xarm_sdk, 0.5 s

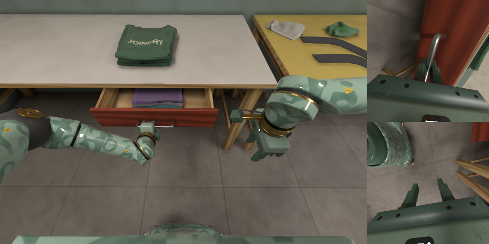R 366 -205 868, 0 0 -100, 100 -1 0, 48. L 563 142 696, 86 1 -51, 51 0 86, 12. Base. Head 0 55. Camera 169 0 1286, 57 0 -82, 0 -100 0
right.set_servo_cartesian([366.0, -205.2, 867.8, -179.7, 0.2, 89.5])
right.set_gripper_position(372)
left.set_servo_cartesian([563.4, 141.8, 695.8, 120.7, -0.4, 90.5])
left.set_gripper_position(91)
base.move(0.0, 0.0, 0.0)
head.move(0.1, 55.1)

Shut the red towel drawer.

right.set_servo_cartesian([366.3, -205.3, 867.8, -179.7, 0.2, 89.5])
left.set_servo_cartesian([627.5, 142.7, 700.1, 120.2, -0.4, 90.5])
left.set_gripper_position(0)
base.move(-0.1, -0.1, 0.0)
